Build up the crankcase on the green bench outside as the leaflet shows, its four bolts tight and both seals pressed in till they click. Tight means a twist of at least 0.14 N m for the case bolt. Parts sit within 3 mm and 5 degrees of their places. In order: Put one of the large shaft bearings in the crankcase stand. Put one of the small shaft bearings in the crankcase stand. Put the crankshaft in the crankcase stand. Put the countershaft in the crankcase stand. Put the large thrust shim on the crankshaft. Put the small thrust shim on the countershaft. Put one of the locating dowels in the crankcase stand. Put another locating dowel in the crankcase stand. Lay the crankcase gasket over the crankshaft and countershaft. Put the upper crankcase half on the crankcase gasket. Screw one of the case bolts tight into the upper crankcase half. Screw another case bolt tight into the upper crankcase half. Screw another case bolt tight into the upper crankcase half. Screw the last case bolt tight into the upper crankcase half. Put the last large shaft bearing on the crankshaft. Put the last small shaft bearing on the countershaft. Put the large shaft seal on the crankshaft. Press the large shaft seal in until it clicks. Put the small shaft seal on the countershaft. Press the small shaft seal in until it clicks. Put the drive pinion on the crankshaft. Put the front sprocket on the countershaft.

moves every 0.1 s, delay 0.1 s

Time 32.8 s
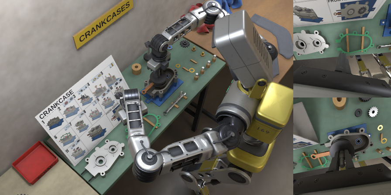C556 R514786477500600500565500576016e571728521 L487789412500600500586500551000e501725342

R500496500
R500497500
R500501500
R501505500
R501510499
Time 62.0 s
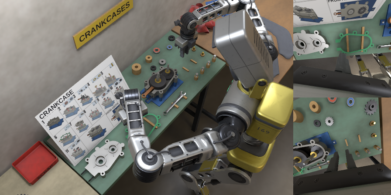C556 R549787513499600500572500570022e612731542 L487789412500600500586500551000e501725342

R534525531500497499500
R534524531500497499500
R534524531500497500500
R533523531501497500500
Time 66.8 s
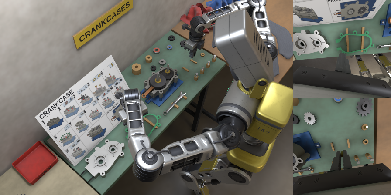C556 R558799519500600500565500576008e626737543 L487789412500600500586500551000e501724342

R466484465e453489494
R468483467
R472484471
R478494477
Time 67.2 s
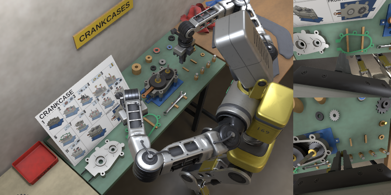C556 R543792504500600500565500576008e605732541 L487789412500600500586500551000e502725342

R485506485
R492512493
R498512498500500500500
R500508500
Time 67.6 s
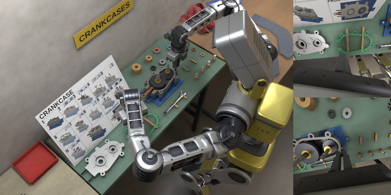C556 R536793497500600500565500576008e595732538 L487789412500600500586500551000e502725342

hold
R500500500
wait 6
R500501500
R500502501
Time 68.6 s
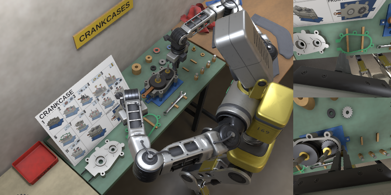C556 R536795496500600500565500576008e595733538 L487789412500600500586500551000e502725342

R500503501
R500505500
R500505500
R500505500
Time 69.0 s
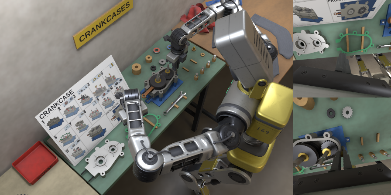C556 R536796497500600500565500576008e595734538 L487789412500600500586500551000e502725342

hold
hold
hold
R501502500
R501501500500500500510
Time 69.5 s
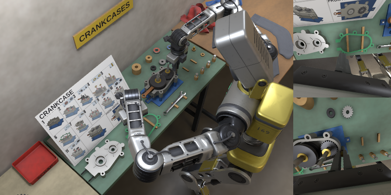C556 R536797497500600500565500576008e595734538 L487789411500600500586500551000e502725342

R500500500500500500507
R500499500
R500496500
R500493500
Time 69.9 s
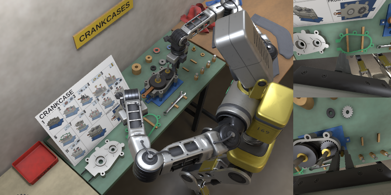C556 R536797497500600500565500576015e595734538 L487789412500600500586500551000e502725342

R501491499
R501491499
hold
hold
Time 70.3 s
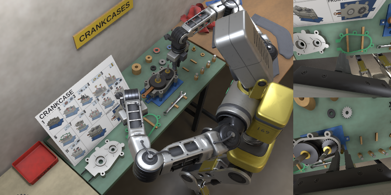C556 R537793496500600500565500576015e595733538 L487789412500600500586500551000e502725342

R500500500500500500485
hold
hold
hold
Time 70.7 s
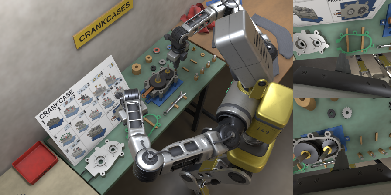C556 R537793496500600500565500576000e596733538 L487789412500600500586500551000e502725342

hold
R500503500
R500505500
R500507500
R500510500e499502500
R500513500e499502500
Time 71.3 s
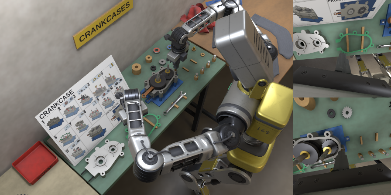C556 R537794496499600500565500576000e595733538 L487789411500600500586500551000e502725342

R500515500
R500516500
R500516500
R500517500
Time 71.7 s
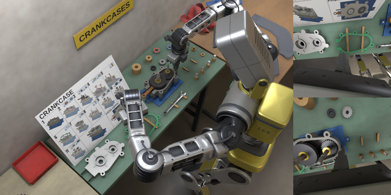C556 R537795496499600501565500576000e595733538 L487789411500600500586500551000e501724342

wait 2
R500512500
R500506501
R501494502
R503484506
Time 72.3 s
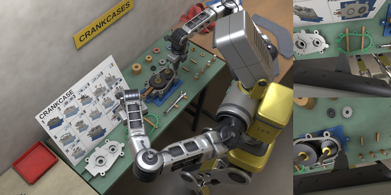C556 R537795496500600500565500576000e595733538 L487789411500600500586500551000e501725342

R509485516
R515496526500500500522
R520507535
R523513540e537505508
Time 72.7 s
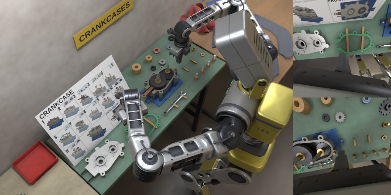C556 R541791505500600500565500576012e602732540 L487789412500600500586500551000e502725342

R524516542
R524516542
R524516541
R523516541
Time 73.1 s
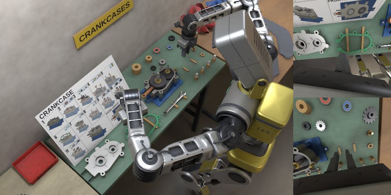C556 R552798524500600500565500576022e619736543 L487789412500600500586500551000e502725342

R523516541
R523516540
R521514535
R517511530
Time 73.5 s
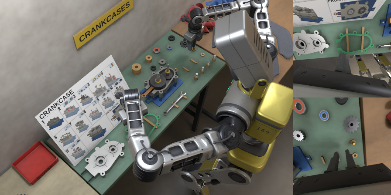C556 R562805541500600500565500576022e632739543 L487789412500600500586500551000e502725342

R511508521
R507505512
R503502505
hold
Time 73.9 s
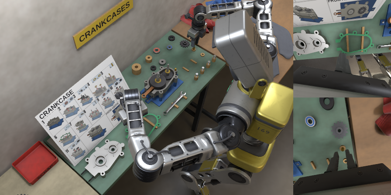C556 R566808549500600500565500576022e637741542 L487789412500600500586500551000e502725342

R500500500
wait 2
R500504500
R500509500
R500514500
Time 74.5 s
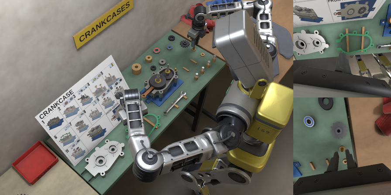C556 R566809549500600500565500576022e637741542 L487789412500600500586500551000e502725342

R500516500e496500502
R500514500
R499509500
R500505500
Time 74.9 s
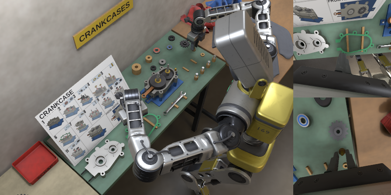C556 R566815549500600500565500576022e635741542 L487789412500600500586500551000e502725342

hold
hold
R500500500500500500478
hold
hold
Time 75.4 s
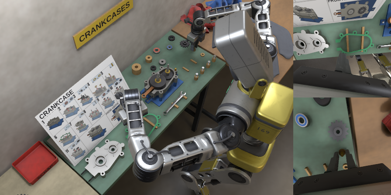C556 R566816549500600500565500576017e635742542 L487789412500600500586500551000e502725342

hold
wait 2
R500495500
R500489499
R496480496500501500500
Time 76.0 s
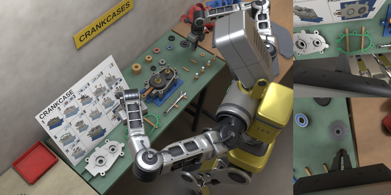C556 R566815549500600500565500576008e635741542 L487789412500600500586500551000e502725342

R491475491
R481478481500502500500
R471483471500503500500
R466486467500503500500
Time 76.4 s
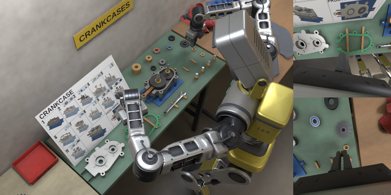C556 R562806545500600500567500575008e633740543 L487789412500600500586500551000e502725342

R465487466499503500500e462491501
R465488466499503500500
R465488466500502500500
R466488465500502500500
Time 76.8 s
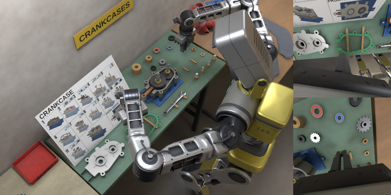C556 R547800530500600500570500571008e617736543 L487789412500600500586500551000e501725342

R465487466500503500500
R465487466500503500500e458491488
R465488465500503501500e460492486
R466488466500503501500e460494483
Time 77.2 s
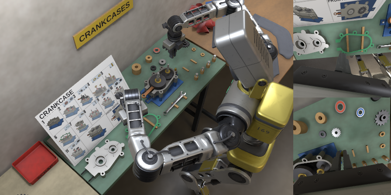C556 R532795515501600500573499569008e599734539 L487789412500600500586500551000e502725342

R466489466e461493480
R466490467500502500500
R468493468500503500500
R475502475500503501500
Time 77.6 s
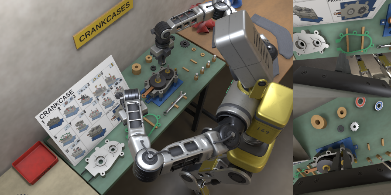C556 R517790499501600500575499566008e581731530 L487789412500600500586500551000e502725342

R483512484
R492515493
R498513498
R500507500
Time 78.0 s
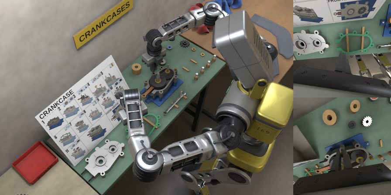C556 R509793491500600500577500564008e573733524 L487789412500600500586500551000e502725342

hold
hold
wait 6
R501501500500501500500
R501502500
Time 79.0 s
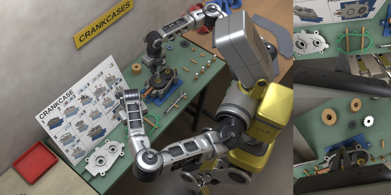C556 R509795491500600500577500564008e573734524 L487789412500600500586500551000e502725342

R500504500
R500505500
R500505500
R500505500
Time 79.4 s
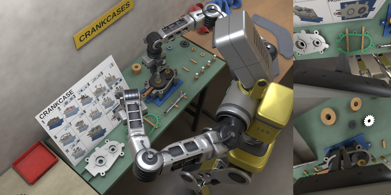C556 R509796491500600500577500563008e573735524 L487789412500600500586500551000e502725342

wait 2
R500502500
R500501500500500500510
R500501500500500500507
hold
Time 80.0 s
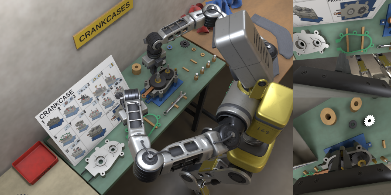C556 R509797491500600500578500563013e573735524 L487789412500600500586500551000e502725342

hold
R501499500
R500496500
R500492500
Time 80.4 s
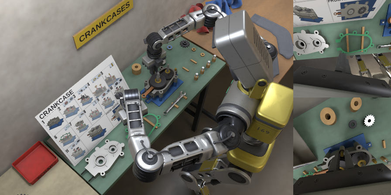C556 R509797491500600500577500563015e573735524 L487789412500600500586500551000e502725342

R500491500
R500492500
R500495500
hold
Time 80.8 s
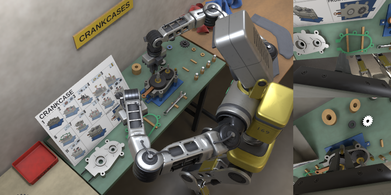C556 R509793491500600500578500563015e573733524 L487789412500600500586500551000e502725342

hold
R500500500500500500485
hold
hold
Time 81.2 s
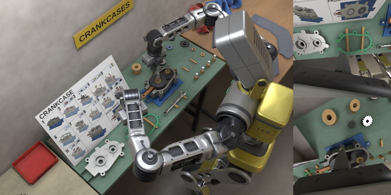C556 R509793491500600500578500563000e573733524 L487789412500600500586500551000e502725342

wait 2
R500503500e499497499
R500505500
R500507500
R500510500
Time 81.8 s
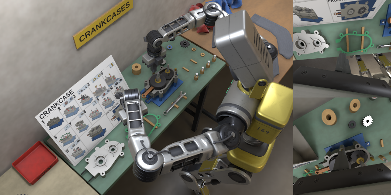C556 R509794491500600500578500563000e573732524 L487789412500600500586500551000e502725342

R500513500
R500514500
R500515500
R500516500
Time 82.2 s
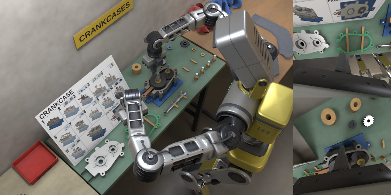C556 R509795491499600500578500563000e573734524 L487789411500600500586500551000e501725342

R500517500
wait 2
R500511500 L501503504
R500505500499499499500 L506506508
R500493500499495499500 L513510515
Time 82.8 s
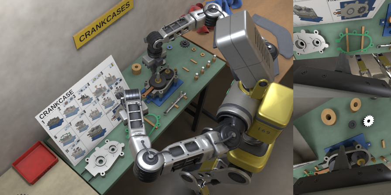C556 R509795491499600500578500563000e573734524 L488790412500600500586500551000e501725342

R500479500500490500500 L519515521
R500469499500485500500 L526519526
R502469500500482500525 L530522529
R507472504500482500500 L531524531
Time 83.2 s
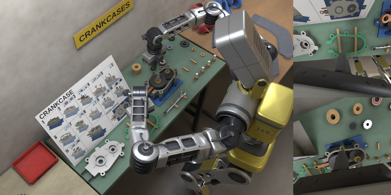C556 R509788491500600500568500573000e573731524 L496796420500600500586500551000e498726350

R514476507500482500500e513487508 L531524531e492504540
R521484509500482500500e519490512 L528521528e494504536
R526493511500481500500 L522517523501500500533e497506530
R528499512500481499500 L515512516
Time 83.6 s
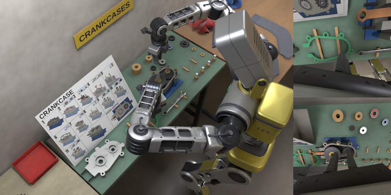C556 R515777494500600500545500589025e579726527 L508806434500600499586500551000e494728367

R528502513500482499500 L510507510
R528504512500482500500
R528505512500482500500 L501501501
R527507512500482500500
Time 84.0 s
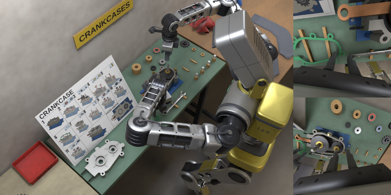C556 R527778500500600500518500598025e590727535 L513809439500600500586500551033e494730374

R527508512500482499500
R527509512500482499500
R527510512500482500500
R527511512500481500500
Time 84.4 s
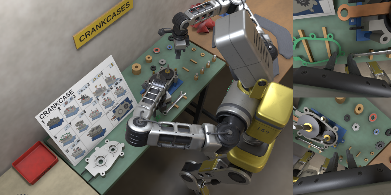C556 R539781505500600500490500600025e602730540 L513810439500600500586500551033e494730374

R526511512500481500500
R526511511500482499500
R526511511500482499500e529504503
R526511512500482500500
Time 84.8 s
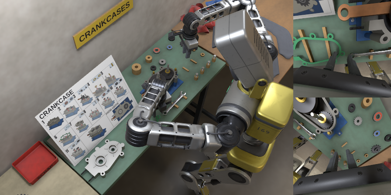C556 R551786510500600500463500593025e615734543 L513810439500600500586500551033e494730374

R526511512500482500500
R527511512500481499500
R526511512500481500500
R526511511500482500500
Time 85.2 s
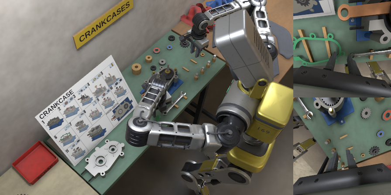C556 R562791516500600500438500579025e629737543 L513810439500600500586500551033e494730374

R526511512500482500500
R526511512500481500500
R527511511501481500500
R526511512501482500500
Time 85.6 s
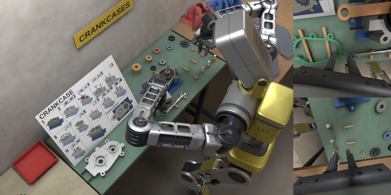C556 R574796521500600499419500558025e643739540 L513810439500600500586500551033e494730374

R526511512500482499500
R526511511500481499500
R525510511500482500500
R520508509500486500500
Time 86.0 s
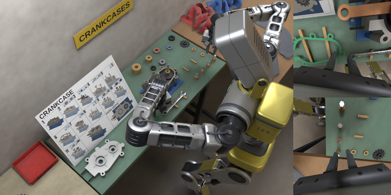C556 R585801526500600500406500533025e657741535 L513810439500600500586500551033e494730374

R513505506500491500500
R506503503500495500500
hold
hold
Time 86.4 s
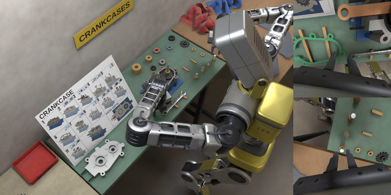C556 R591803529500600500402500518025e663741531 L513810439500600500586500551033e494730374

hold
L500503500
L500508500
L500513500
L500515500
